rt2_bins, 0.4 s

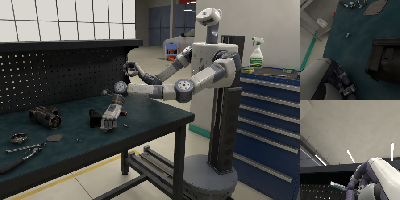R 607 -105 1057, 96 -28 -7, 0 -26 97, 0, tips 16 38 106, 19 53 108, 7 45 63, -10 43 56, -22 42 51. L 756 196 796, 0 0 -100, -71 -70 0, 11, tips 17 -29 106, 17 -66 107, 6 -44 74, -10 -40 66, -21 -39 60. Base. Camera 912 1242 1283, -32 -90 -30, -94 34 0

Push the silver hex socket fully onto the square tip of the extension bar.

0 128 128 128 128 128 128 255 129 128 129 128 128 128 128 128 128 128 128 128 128 128 128 128 128 128 128 128 128 226 128 128 128 128 128 128 128 128 128 128 128 128 128 128 128 128 128 128
